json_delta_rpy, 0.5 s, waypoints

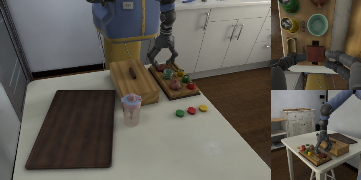R 547 22 65, 0 1 -100, -5 -100 -1, 46, tips 0 -35 161, 15 33 160, -15 33 160. Camera 1389 -462 636, -73 29 -62, 34 94 3

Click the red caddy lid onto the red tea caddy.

{"arm": {"position": {"x": 91.4, "y": -0.6, "z": 35.6}, "rotation": {"roll": 0.2, "pitch": 0.2, "yaw": -16.1}, "grip": 0.29, "thumb": {"thumb_x": 0.0, "thumb_y": 0.0, "thumb_z": -2.1}, "index": {"index_x": 0.0, "index_y": -2.4, "index_z": -1.0}, "middle": {"middle_x": 0.0, "middle_y": -2.4, "middle_z": -1.0}}}
